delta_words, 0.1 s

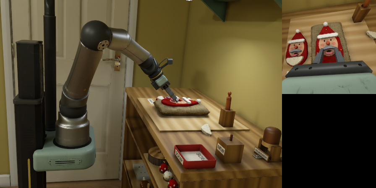R 175 318 1216, 66 74 10, 15 0 -99, 36. Camera 404, 2 25 97, 100 -7 0

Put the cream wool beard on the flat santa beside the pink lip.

R right 6 up 26 near 16 cw 1
